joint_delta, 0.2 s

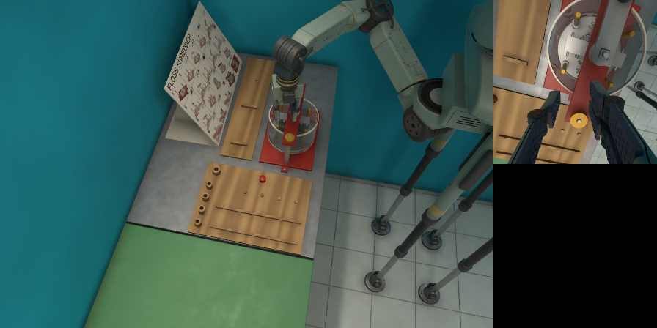R joints 52 114 -73 108 -61 99 132, 641 59 996, -3 -2 -100, -94 -33 4, 36. Torso joints 609. Base. Camera 538 891 2009, 14 -52 -84, -96 -26 0

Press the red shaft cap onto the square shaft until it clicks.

R428493480482477485450500 B500500500
